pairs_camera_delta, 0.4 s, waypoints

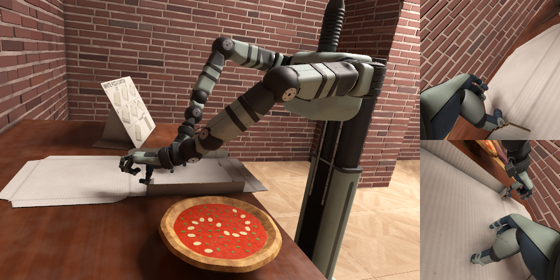R -113 96 1014, -9 95 29, -48 22 -85, 44, tips 12 3 106, 12 81 106, 5 36 59, -9 34 52. L -232 110 815, -58 78 24, 82 56 15, 31, tips 13 -9 91, 13 -70 91, 5 -37 63, -9 -34 55. Base. Camera 1207, 10 -95 -29

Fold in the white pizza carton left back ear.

R: position x=+2 y=+9 z=+9 rotation rx=+0.1 ry=+0.0 rz=-0.1 grip=+5 thumb thumb_x=+0 thumb_y=-5 thumb_z=-1 index index_x=+1 index_y=+0 index_z=+0 middle middle_x=+0 middle_y=+0 middle_z=+1 ring ring_x=+0 ring_y=+0 ring_z=+0 | L: position x=+29 y=+11 z=-3 rotation rx=+0.0 ry=+0.1 rz=-0.2 grip=+1 thumb thumb_x=+0 thumb_y=+1 thumb_z=+0 index index_x=+0 index_y=-1 index_z=+0 middle middle_x=+0 middle_y=+0 middle_z=+0 ring ring_x=+0 ring_y=+0 ring_z=+0 | base forward=+0 left=+0 turn_left=+0.0
